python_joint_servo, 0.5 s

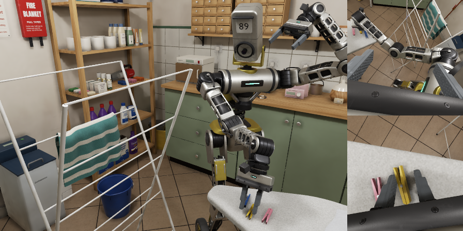R joints 57 -11 17 48 -36 -83 40, 656 -243 903, 31 -29 -90, -71 -71 -2, 33. L joints 112 33 -33 109 -60 92 36, 250 49 1393, 20 -77 -61, -93 -35 14, 110. Torso joints 432. Camera 1296 -600 1488, -92 15 -35, 17 99 -1
right.servo_j([1.001, -0.201, 0.289, 0.841, -0.630, -1.451, 0.696])
right.gripper.move(0.033)
left.servo_j([1.953, 0.577, -0.572, 1.909, -1.051, 1.612, 0.628])
left.gripper.move(0.110)
torso.move(0.432)

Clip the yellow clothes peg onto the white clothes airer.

right.servo_j([1.036, -0.223, 0.275, 0.927, -0.645, -1.578, 0.653])
right.gripper.move(0.032)
left.servo_j([1.954, 0.577, -0.572, 1.907, -1.051, 1.613, 0.628])
